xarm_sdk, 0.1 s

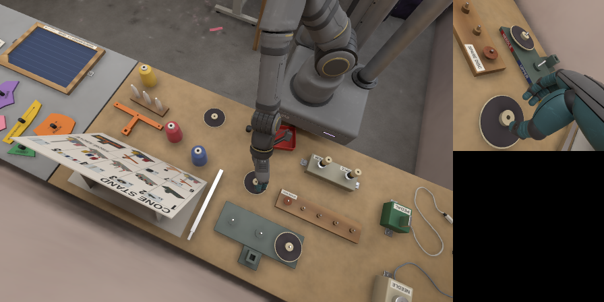R 403 -44 57, 0 1 -100, 92 39 0, 37, tips 13 14 104, 17 64 105, 3 64 105. Base. Camera 620 -101 761, -35 -10 -93, -40 91 5
arm.set_servo_cartesian([402.6, -43.7, 56.8, 179.9, -0.3, 112.8])
arm.set_gripper_position(391)
arm.move_thumb(12.9, 14.5, 104.2)
arm.move_index(17.4, 64.1, 105.1)
arm.move_middle(3.2, 64.3, 104.9)
base.move(0.0, 0.0, 0.0)

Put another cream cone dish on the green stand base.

arm.set_servo_cartesian([402.2, -44.7, 43.2, 180.0, -0.4, 112.7])
arm.set_gripper_position(392)
arm.move_thumb(13.0, 14.2, 104.2)
arm.move_middle(3.2, 64.4, 104.9)
